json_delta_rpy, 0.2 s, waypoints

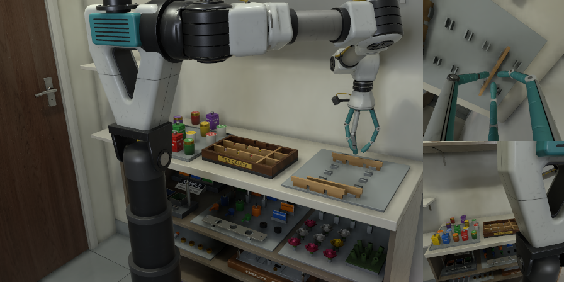R 637 -368 67, -1 0 -100, 100 -3 -1, 24, tips 0 -18 200, 15 9 200, -16 9 199. Base. Camera -679 -682 604, 77 53 -36, 55 -83 -4

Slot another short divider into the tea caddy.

{"arm": {"position": {"x": 0.2, "y": -0.1, "z": -1.0}, "rotation": {"roll": -0.1, "pitch": -0.1, "yaw": 0.0}, "grip": 0.14, "thumb": {"thumb_x": 0.0, "thumb_y": 0.6, "thumb_z": 0.1}, "index": {"index_x": -0.8, "index_y": 0.4, "index_z": 0.1}, "middle": {"middle_x": 1.4, "middle_y": 0.0, "middle_z": 0.0}}}
